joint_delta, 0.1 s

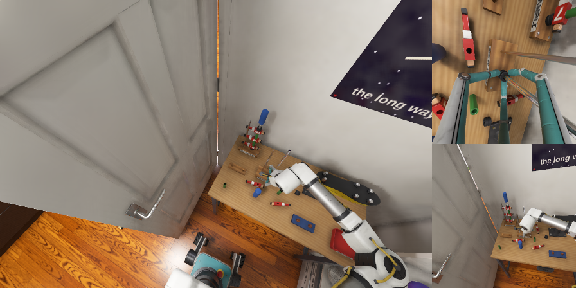R joints 93 46 -85 105 -116 74 -96, 657 -121 44, 43 8 -90, 84 -41 37, 20, tips 0 -16 200, 14 9 201, -14 8 200. Torso joints 202. Base. Camera 212 20 985, 46 21 -86, 40 -91 -1

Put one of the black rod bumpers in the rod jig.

R500500500500499499500485t500501500i496497498m504499499
